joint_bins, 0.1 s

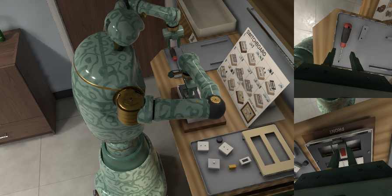R joints 93 15 -92 112 116 -109 -46, 385 -5 107, 1 0 -100, 4 100 0, 23. L joints 76 78 -72 120 116 -106 -15, 408 370 110, 0 0 -100, 100 -2 0, 44. Torso joints 268. Base. Camera 85 -1005 1242, 6 67 -74, 97 -21 -11

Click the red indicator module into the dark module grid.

128 128 128 129 127 128 129 0 128 128 128 128 128 128 128 102 128 128 128 128
